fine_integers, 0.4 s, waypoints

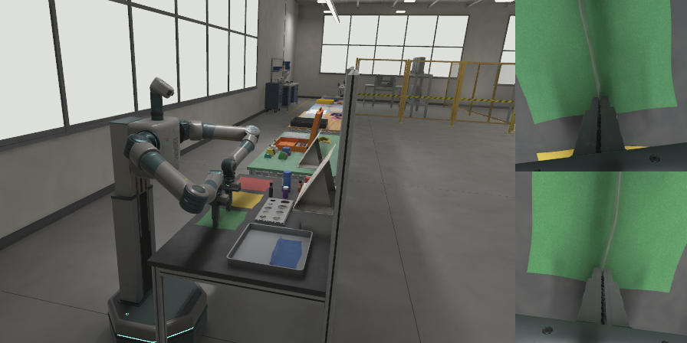R 405 -89 14, 0 0 -100, 100 0 0, 2. L 407 128 14, 0 0 -100, -100 0 0, 2. Base. Camera 990 -1729 832, -21 93 -29, 97 23 3
40524,-8893,1363,-22245,-22152,39,216,40677,12812,1364,22165,-22234,22,214,0,0,0

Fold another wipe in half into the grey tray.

40646,-8899,4261,-22254,-22125,125,97,40742,12820,4248,22081,-22315,44,0,27,38,1
